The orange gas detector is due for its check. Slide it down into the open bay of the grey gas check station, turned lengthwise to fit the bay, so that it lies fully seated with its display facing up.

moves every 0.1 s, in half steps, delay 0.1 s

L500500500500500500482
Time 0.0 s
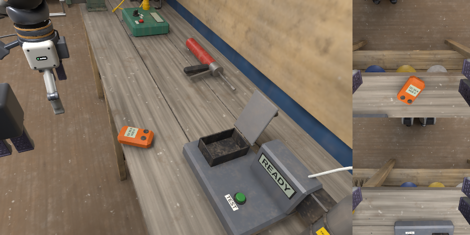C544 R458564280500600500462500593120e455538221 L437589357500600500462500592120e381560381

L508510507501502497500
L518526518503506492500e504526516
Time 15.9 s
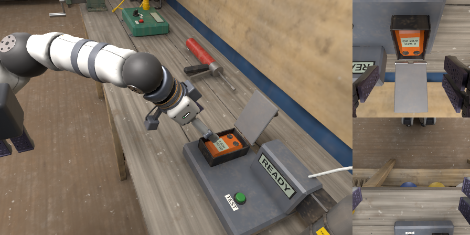C544 R458564281500600500462500593120e455539221 L525598347560575526460500592085e428564356

done
